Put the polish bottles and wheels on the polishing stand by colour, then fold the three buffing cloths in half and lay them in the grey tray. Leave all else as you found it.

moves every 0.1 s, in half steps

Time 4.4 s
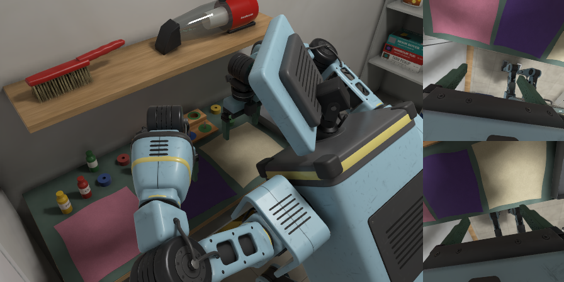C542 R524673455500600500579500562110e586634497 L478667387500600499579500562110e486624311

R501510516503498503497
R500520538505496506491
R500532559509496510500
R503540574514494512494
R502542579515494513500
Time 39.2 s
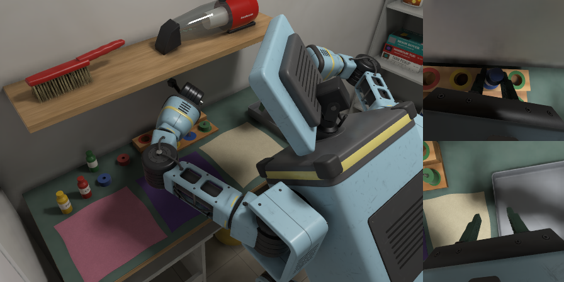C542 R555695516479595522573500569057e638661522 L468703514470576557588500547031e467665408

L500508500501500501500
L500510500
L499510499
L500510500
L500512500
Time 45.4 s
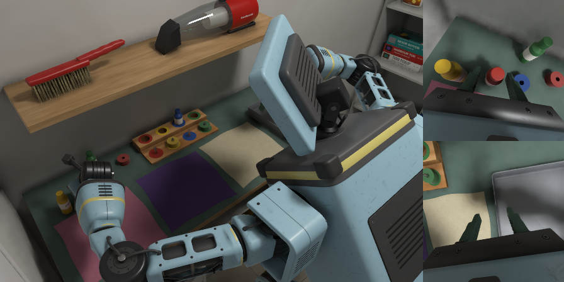C542 R555695516479595522573500569057e638661522 L397712429452576543567501574056e457669336

hold
L500500500500500500496
hold
L500500500500500500496
hold
L500500500500500500496
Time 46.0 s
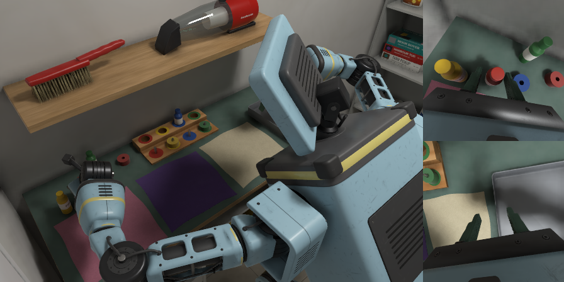C542 R555695516479595522573500569057e638661522 L397712429452576543567501574048e457669336

hold
L500500500500500500496
hold
L500500500500500500496
hold
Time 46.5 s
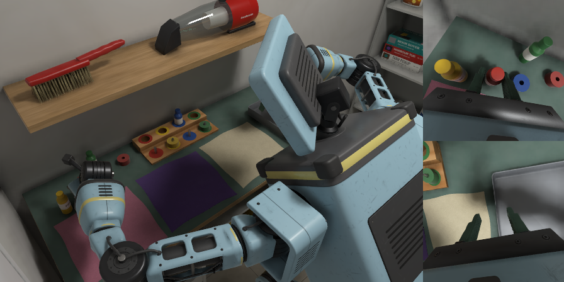C542 R555695516479595522573500569057e638661522 L397712429452576543567501574036e457669336

L500500500500500500496
hold
L500502500500500500496
hold
hold
hold
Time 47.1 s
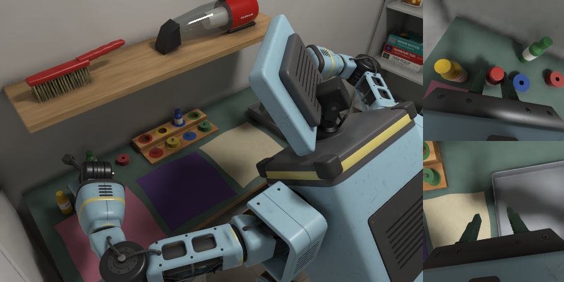C542 R555695516479595522573500569057e638661522 L397712429452576543567501574031e457669336

L500486500500500500496
L500468500
L500448500
L503438503
L512446516501502501500
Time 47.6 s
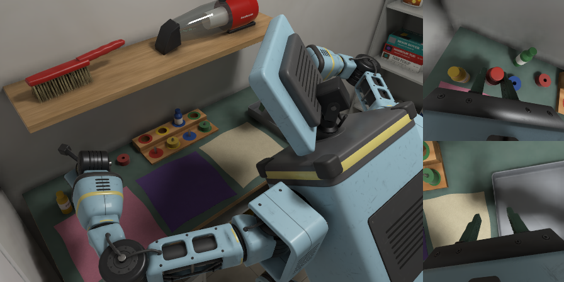C542 R555695516479595522573500569057e638661522 L398701430451576543567501574031e457667336

L525462534501504501500
L539482554500506500500
L547496568500506500500e490488542
L551502576500506500500
L555502577500506500500
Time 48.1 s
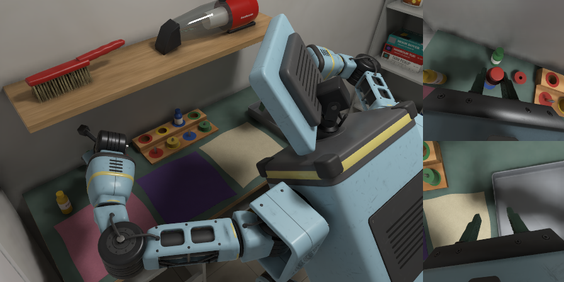C542 R555695516479595522573500569057e638661522 L410698447454576546571501571031e454664345

L553506576500506500500
L553504576500508500500
L552502574500508500500
L553502576500506500500
L553504576500506500500
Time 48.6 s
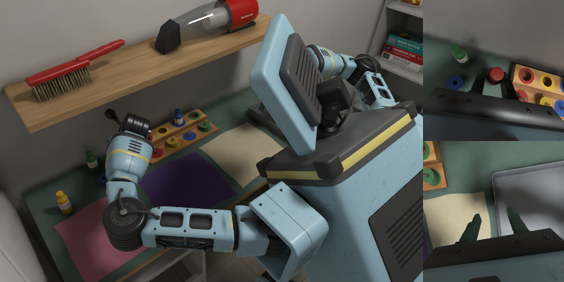C542 R555695516479595522573500569057e638661522 L424699467456576549575501566031e453664362

L553504576500506500500e504490567
L552502574501506499500
L551502573500506500500
L540508567500506500500
L527510556
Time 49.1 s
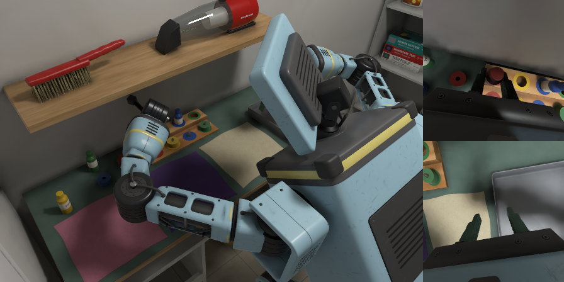C542 R555695516479595522573500569057e638661522 L437700486459576551579501562031e455663380

R500500500 L514512539501502501500
L505512523
L498506510
hold
hold
hold
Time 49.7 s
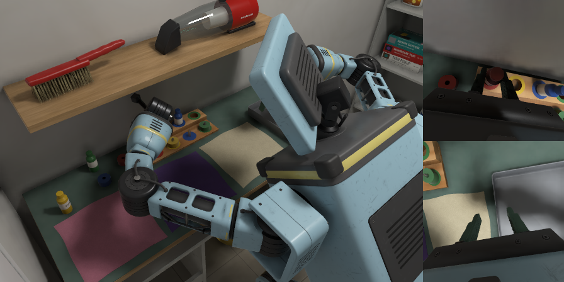C542 R555695516479595522573500569057e638661522 L438702491459575552579501561031e457664385

L500500500
hold
L501502499
L501504499501500499500
L500506497
L500508497
L500510500501500501500
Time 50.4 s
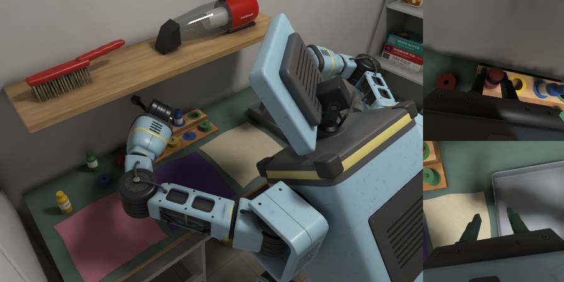C542 R555695516479595522573500569057e638661522 L438704490460575552579500561031e456665385

L500510500
L500512500
L500514500
L500516500
L501516499
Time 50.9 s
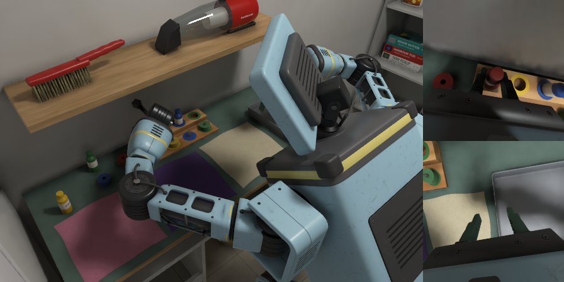C542 R555695516479595522573500569057e638661522 L438708491459575553579500561031e456667384

L501514499
L500510500
L500506500
hold
L501500499
hold
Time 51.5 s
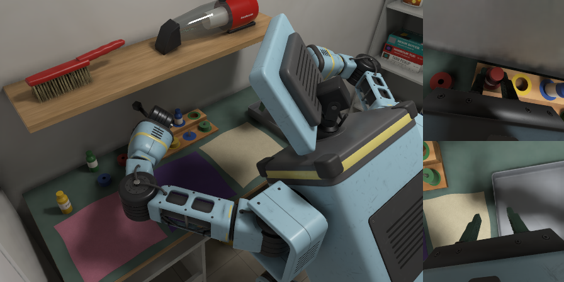C542 R555695516479595522573500569057e638661522 L438709491459575553579500561031e456668384

L501500499500500500524
hold
hold
hold
hold
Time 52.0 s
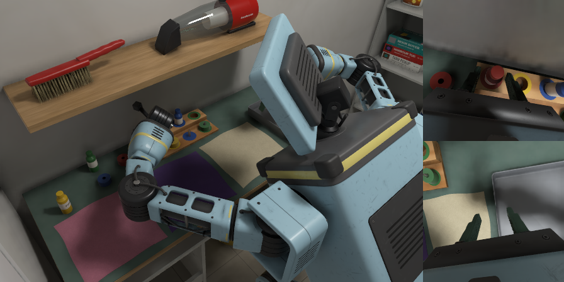C542 R555695516479595522573500569057e638661522 L439709490459575553579500561055e456668384

hold
hold
L505490493
L511478485
L519464477
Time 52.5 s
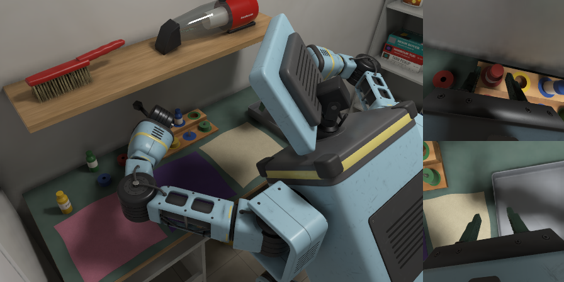C542 R555695516479595522573500569057e638661522 L439707489459575553579500561055e456667383

L525456471
L523454466
L516460461
L492474447499496499500
L467490432499494499500
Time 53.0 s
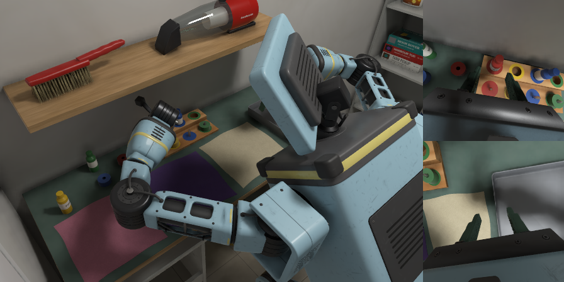C542 R555695516479595522573500569057e638661522 L443697478459575552578500562055e454663373

L451498423500492500500e493496428
L447502421500492500500
L447502421499492499500
L447502421499492499503
L445502420500492500500
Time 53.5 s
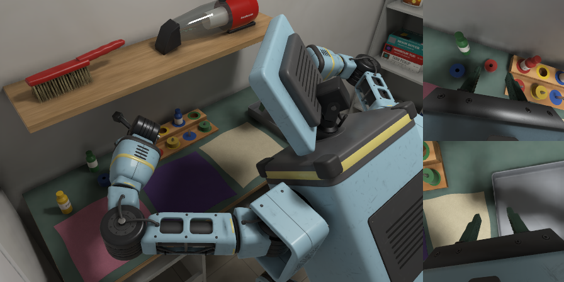C542 R555695516479595522573500569057e638661522 L429697457455575548573500568058e453664353

L447502419500492500500
L447502419499492499500
L447502421497492500500
L447502421499492501500
L447502419500492500500
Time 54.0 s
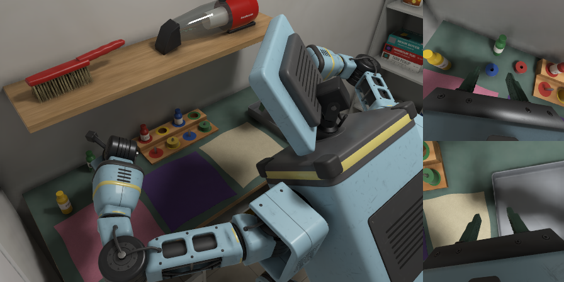C542 R555695516479595522573500569057e638661522 L414697435452576544568501573058e457666336

L447502419500490500500
L448502420499490499500
L447502421499492499500
L448502423500492500503
L457502436500494500500
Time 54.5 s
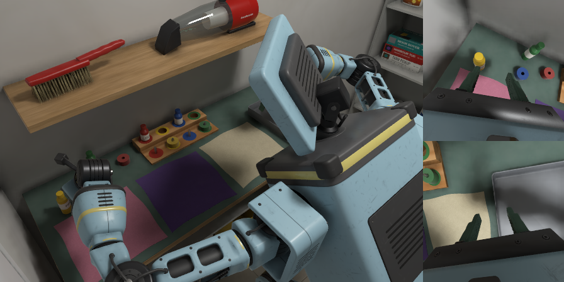C542 R555695516479595522573500569057e638661522 L399698413449576540562500578058e462667323

L472502455500496500500
L485500478
hold
L500500500
hold
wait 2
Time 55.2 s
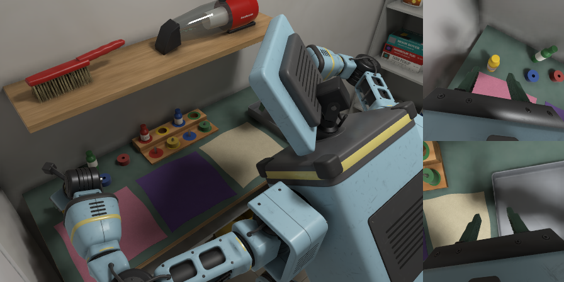C542 R555695516479595522573500569057e638661522 L395698407448576539561500579061e463668320

L493510504
L487520509500500500497
L480532516
L472538520
L471544521e483498529
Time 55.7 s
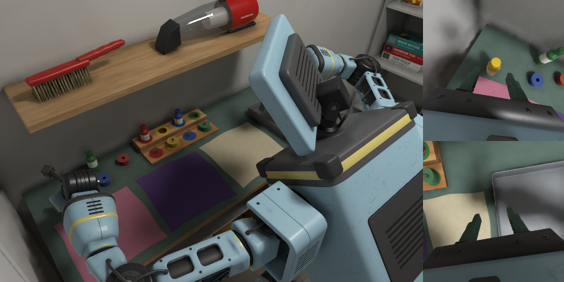C542 R555695516479595522573500569057e638661522 L391704411449576539561500579058e461668324

L471542521499500501497
L477530519
L484524512
L491512505
L499504501
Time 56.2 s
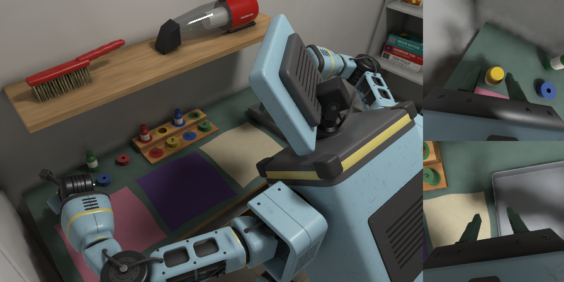C542 R555695516479595522573500569057e638661522 L386712415448576539561501579055e459669330

hold
hold
L500500500500500500496
hold
L500500500500500500496
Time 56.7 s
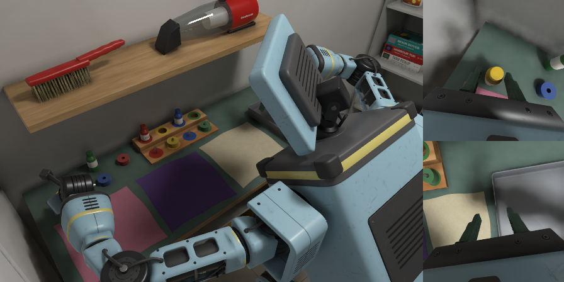C542 R555695516479595522573500569057e638661522 L386712415448576539561501579051e459669330

hold
L500500500500500500496
hold
L500500500500500500496
hold
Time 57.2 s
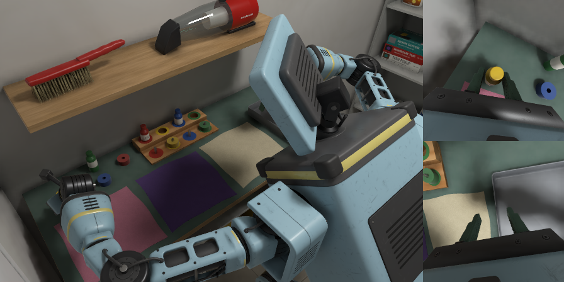C542 R555695516479595522573500569057e638661522 L386712415448576539561501579039e459669330

L500500500500500500496
hold
L500500500500500500496
hold
L500500500500500500496
hold
